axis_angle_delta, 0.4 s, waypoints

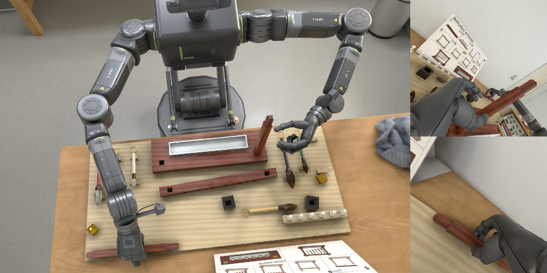R 783 -253 31, 0 0 -100, 100 -1 0, 17, tips 15 30 124, 24 62 125, 6 62 125, -10 40 64, -21 39 57. L 505 221 168, 1 -100 -1, -100 -1 1, 34, tips 16 -22 125, 24 -71 125, 6 -71 125, -10 -40 66, -22 -40 59. Base. Camera 888 -46 1090, -41 3 -91, 11 99 -2

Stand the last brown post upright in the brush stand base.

right position: 0.1 0.0 0.5; gripper: 0.2; thumb: 0.2 2.1 -0.7; index: -0.2 -1.1 -0.4; middle: 0.0 -1.1 -0.4; ring: 0.0 0.0 -0.4; little: 0.1 0.0 -0.3
left position: 0.0 0.0 0.0; gripper: 3.5; thumb: 0.0 0.0 0.0; index: 0.0 0.0 0.0; middle: 0.0 0.0 0.0; ring: 0.0 0.0 0.0; little: 0.1 0.0 -0.1
base: 0.0 0.0 0.0
